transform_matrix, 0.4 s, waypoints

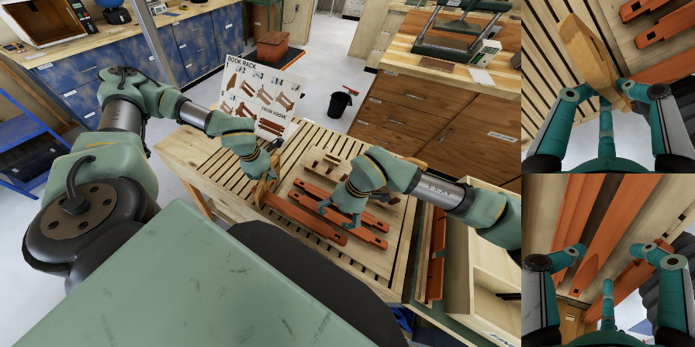R 416 -26 77, 0 0 -100, -100 0 0, 68, tips 0 -42 147, 36 21 147, -36 21 147. L 383 234 114, 30 -13 -95, 3 -99 14, 8, tips 0 19 145, 7 -6 144, -3 -6 145. Base. Camera 85 42 613, 48 34 -81, 57 -82 0
right matrix: -0.001 -1.000 0.004 0.416 -1.000 0.001 -0.002 -0.026 0.002 -0.004 -1.000 0.077; gripper: 0.068; thumb: 0.000 -0.042 0.147; index: 0.036 0.021 0.147; middle: -0.036 0.021 0.147
left matrix: 0.955 0.032 0.295 0.383 0.072 -0.989 -0.126 0.234 0.288 0.142 -0.947 0.114; gripper: 0.008; thumb: 0.000 0.019 0.145; index: 0.007 -0.006 0.144; middle: -0.003 -0.006 0.145
base: 0.000 0.000 0.000

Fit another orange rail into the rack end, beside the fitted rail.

right matrix: -0.001 -1.000 0.002 0.418 -1.000 0.001 -0.001 -0.030 0.001 -0.002 -1.000 0.076; thumb: 0.000 -0.043 0.147; index: 0.037 0.021 0.147
left matrix: 0.957 0.037 0.288 0.382 0.076 -0.989 -0.124 0.236 0.280 0.141 -0.950 0.108; gripper: 0.031; thumb: 0.000 -0.010 0.128; index: -0.024 0.014 0.114; middle: 0.027 0.016 0.112
